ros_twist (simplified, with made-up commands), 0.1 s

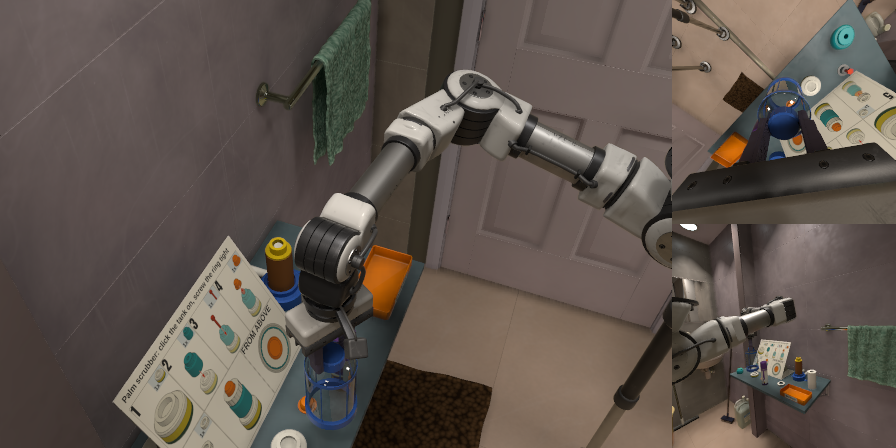R 684 294 229, -1 0 -100, 58 81 -1, 39. Camera 514 788 1037, 22 -66 -72, -95 -31 0

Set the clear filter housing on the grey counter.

twist: {linear: {x: 0.006, y: 0.001, z: -0.194}, angular: {x: -0.03, y: 0.01, z: -0.50}}
gripper: {position: 0.029}
